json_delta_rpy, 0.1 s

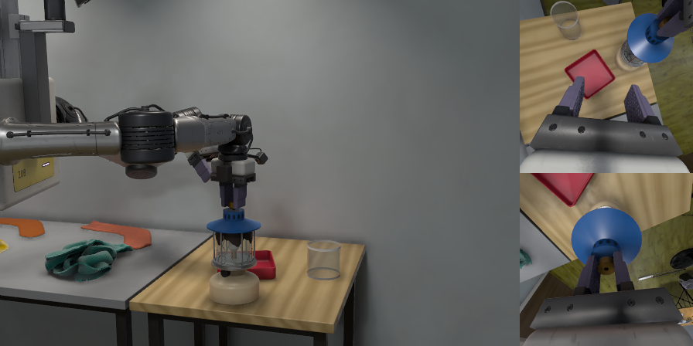R 538 78 239, 0 0 -100, 89 -45 0, 24. L 472 260 275, 52 -37 -77, -58 -82 0, 65. Base. Camera 718 -1336 562, -8 98 -18, 100 8 -1

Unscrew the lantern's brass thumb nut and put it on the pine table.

{"right": {"position": {"x": -0.1, "y": 0.4, "z": -0.1}, "rotation": {"roll": -0.2, "pitch": -0.1, "yaw": -2.0}, "grip": 0.38}}
